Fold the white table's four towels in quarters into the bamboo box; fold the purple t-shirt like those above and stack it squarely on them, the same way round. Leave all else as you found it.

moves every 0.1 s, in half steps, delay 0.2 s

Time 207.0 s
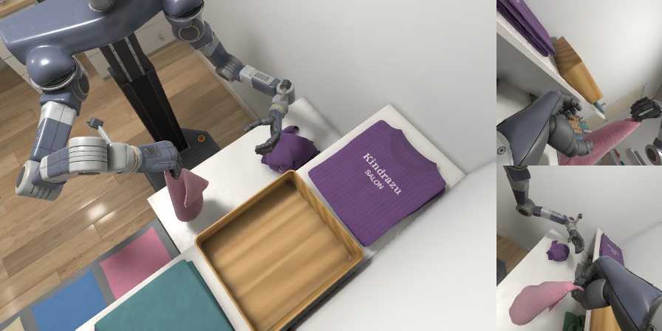C567 R448682328504600495586499551000t515539624i522551626m503548626r488547622l472549609e366680319 L505718366413491452451501587060t515491625i521415625m504415625r487414622l473413609e482749464

R498506510498480501500e510496500 L492512492500504498500t500501500i500501500m500501500r500501500
R498506510498478501500e516502500 L492512492500504498500i500499500r500501500
R496504507498478501500e518500500 L491512494500506498500i500499500r500501500l500501500
R498506510497480503500e510488500 L491512494500506498500r500501500
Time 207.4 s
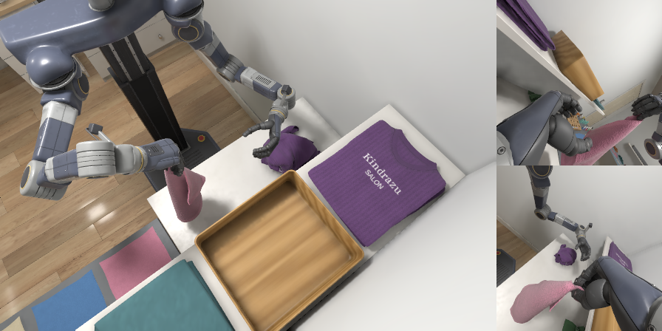C567 R448684330504600494575502566000t515539624i522551626m503548626r488547622l472549609e370680319 L503722364411492455455501589054t515487625i521418625m504417626r487416622l473414609e483748463

R498506510497480503500e502478500 L492512492500504498500t500499500m500501500r500501500l500501500
R498504510500480502500e504484501 L494512492500504498500t500499500i500501500r500501500
R498504510500480502500e506488501 L492512492500506498500t500500499r500501500l500501500
R498506510498478501500e512486501 L492512492500506498500t500495500i500503500m500502500
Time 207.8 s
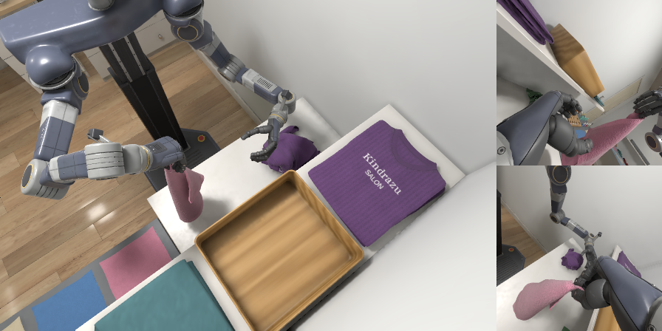C567 R447686332503600492563504577000t515539624i522551626m503548626r488547622l472549609e371677320 L501725362409493459459501591056t515489625i521417625m504418626r487417622l473415609e485747462

R498506508498478501500e508484502 L491512494500504498500t500499500i500501500m500501500r500501500
R498506510498480501500e506480501 L491512494500504498500
R498504510498480501500e508478502 L492512492500506500500r500501500l500501500
R498506510498478501500e510484502 L492512492500506498500
